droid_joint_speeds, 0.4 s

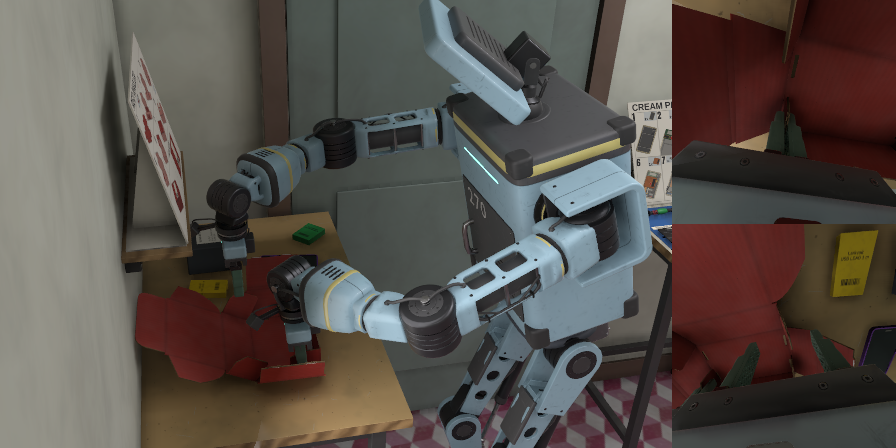R joints 97 12 -91 47 88 -86 38, 614 -140 111, -3 0 -100, -5 -100 1, 72. L joints 84 16 -83 71 76 -89 49, 515 80 40, -8 1 -100, -11 -99 0, 2. Torso joints 495. Base. Camera 753 1320 1089, -21 -84 -50, -97 24 0

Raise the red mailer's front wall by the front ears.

[-0.09, 0.05, 0.08, -0.04, 0.03, 0.13, -0.18, 0.64, 0.00, 0.00, 0.00, -0.01, 0.00, 0.00, 0.00, 0.97, 0.000, 0.000, 0.000, 0.000]
